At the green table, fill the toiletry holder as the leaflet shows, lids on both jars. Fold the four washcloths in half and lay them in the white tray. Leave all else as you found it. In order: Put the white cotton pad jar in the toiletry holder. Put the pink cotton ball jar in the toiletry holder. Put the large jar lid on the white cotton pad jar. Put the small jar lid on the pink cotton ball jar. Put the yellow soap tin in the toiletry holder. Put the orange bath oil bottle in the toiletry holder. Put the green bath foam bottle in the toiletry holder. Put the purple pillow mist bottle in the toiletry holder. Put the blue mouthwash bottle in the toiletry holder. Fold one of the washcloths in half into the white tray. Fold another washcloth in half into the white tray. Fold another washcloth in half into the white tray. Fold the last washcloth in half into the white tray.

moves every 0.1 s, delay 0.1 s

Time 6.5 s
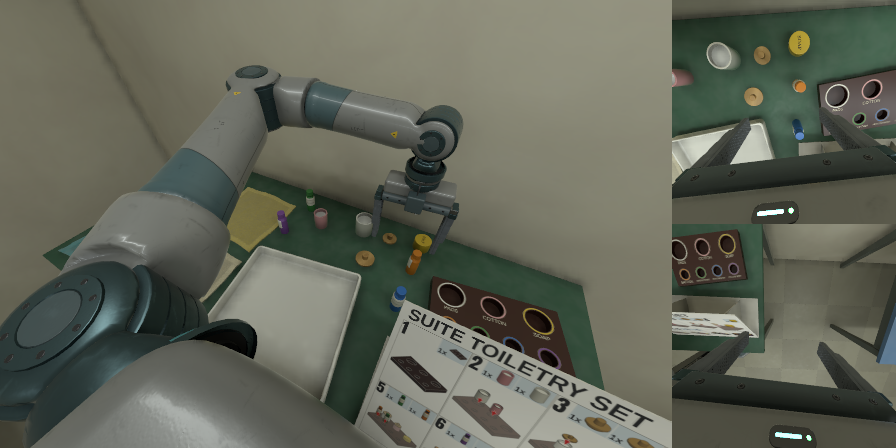C546 R643559218500600500582500443128e613486139 L538609342500600500592500462128e459539374 E534546

L468499513500495500500 B499492480
L471499511500496500500 B500493482
L474499510500496500500 B500493485
L478500508 B500494487
L481500507500497501500 B500495490
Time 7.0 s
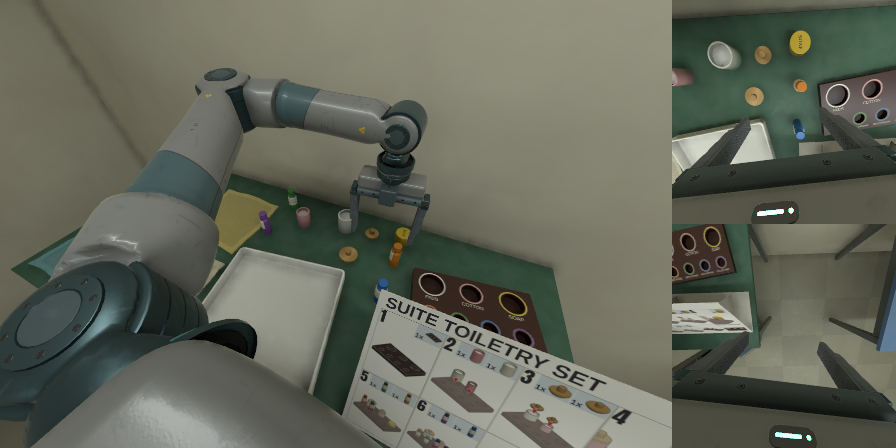C546 R643559218500600500582500443128e613486139 L527609347500600500595500468128e446540374 E534546

L485499504 B500497492
L489499503500498500500 B500498495
hold
hold
hold
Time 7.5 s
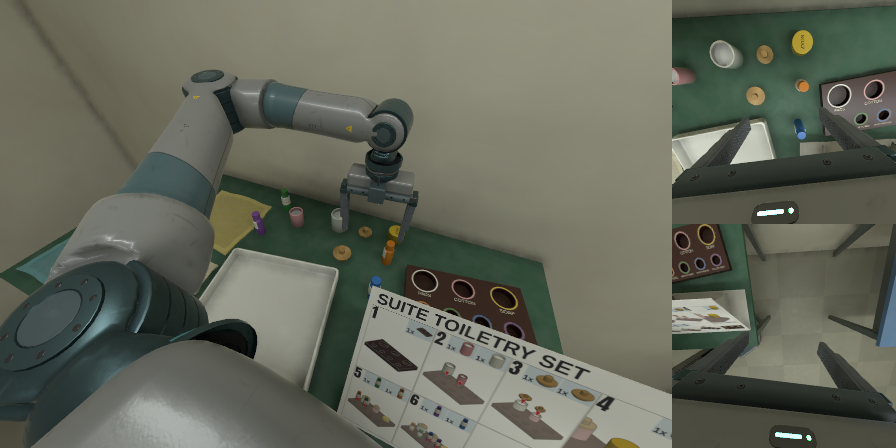C546 R643559218500600500582500443128e613486139 L524609348500600500595500470128e442540373 E534546

hold
hold
L496501505
L493504512500501500492
L489509522
L485513531500502500493
